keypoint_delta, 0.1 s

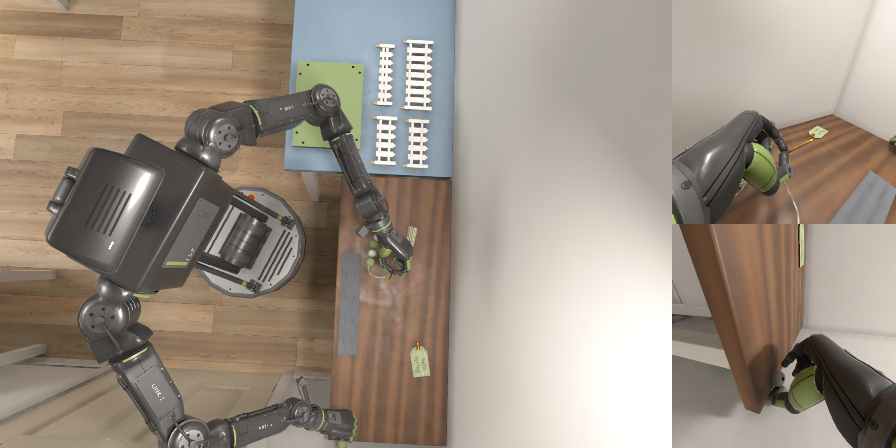R 27 1242 -488, 15 69 -71, 98 0 21, 25, tips 15 19 125, 15 75 125, 6 44 74, -10 40 66, -21 39 60. L 168 1147 -18, -7 63 -78, -91 27 30, 0, tips 17 -37 106, 20 -51 108, 6 -45 63, -10 -43 56, -22 -42 51. Base. Camera 1263, 0 99 11, 100 0 0

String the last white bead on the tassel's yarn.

R500501500505501500495501498t500506499i500496500m500500499r500500499l500500500 L500500500t501492496i502509493m500501501r500500500l500500500 B500500500
